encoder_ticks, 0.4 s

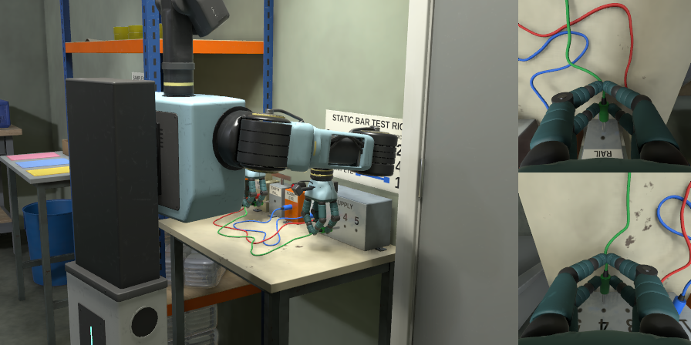R joints 81 14 -91 80 83 -85 -16, 486 -10 878, -2 0 -100, 15 99 0, 0, tips 19 -3 131, 19 9 131, -19 13 131, -19 -11 130. L joints 54 43 -47 78 61 -101 -77, 541 317 878, -3 1 -100, 17 99 0, 0, tips 19 4 131, 19 -8 131, -19 -13 130, -19 11 130. Torso joints 683. Base. Camera -644 -986 1326, 67 72 -20, 73 -68 1
2972,2213,1010,2958,2996,1077,1869,0,19,-3,131,19,9,131,-19,13,131,-19,-11,130,2667,2536,1514,2935,2746,895,1175,0,19,4,131,19,-8,131,-19,-13,130,-19,11,130,683,0,0,2048

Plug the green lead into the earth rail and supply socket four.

2974,2200,1011,2907,2993,1079,1809,0,18,28,106,19,-35,91,-19,-31,94,-19,31,95,2705,2488,1501,2849,2732,900,1138,0,19,-28,106,19,36,90,-19,31,95,-19,-32,93,683,0,0,2048
